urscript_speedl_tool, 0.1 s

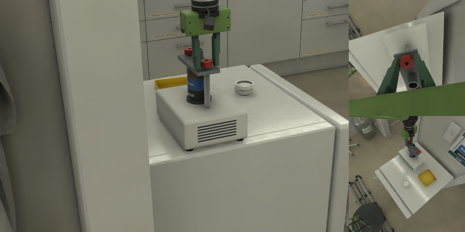R 59 434 1225, 0 100 0, -95 0 -32, 37. Base. Camera 627, -2 42 91, 100 4 0

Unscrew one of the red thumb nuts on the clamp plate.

speedl(in_tool([0.000, 0.000, 0.000, 0.00, 0.00, 0.03]), a=5)
rq_move(165)
set_base([0.000, 0.000, 0.00])
